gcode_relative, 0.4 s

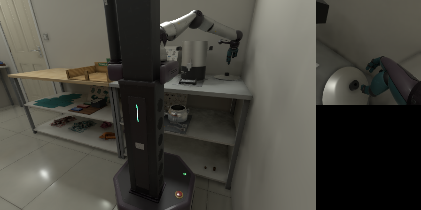R 727 -381 919, 17 0 -98, 98 1 17, 48, tips 15 15 124, 24 78 125, 6 79 125, -10 40 66, -22 39 60. Base. Camera -665 -300 1044, 86 35 -37, 37 -93 -2

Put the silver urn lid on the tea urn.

G91 G1 X-0.8 Y-1.8 Z-51.1 A0.0 B0.1 C-0.5 S48.1
M100 (base) 0.3 0.0 0.0
